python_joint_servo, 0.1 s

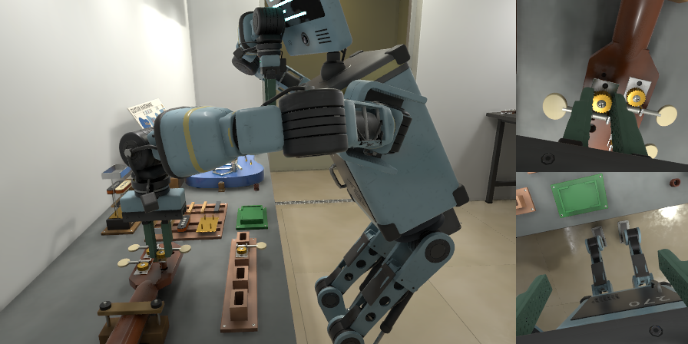R joints 148 9 -72 105 -54 102 -76, 299 16 339, 0 0 -100, 0 -100 0, 110. L joints -44 126 64 86 102 -81 -64, 554 391 91, -1 0 -100, 100 -3 -1, 19. Torso joints 398. Base. Camera 375 1026 430, -3 -96 -28, -100 4 -4
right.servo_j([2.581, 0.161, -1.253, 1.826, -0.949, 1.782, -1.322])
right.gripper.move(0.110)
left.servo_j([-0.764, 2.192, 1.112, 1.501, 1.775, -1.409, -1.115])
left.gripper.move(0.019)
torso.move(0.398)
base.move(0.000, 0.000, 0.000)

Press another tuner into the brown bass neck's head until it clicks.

left.servo_j([-0.763, 2.182, 1.112, 1.514, 1.771, -1.402, -1.116])
left.gripper.move(0.000)
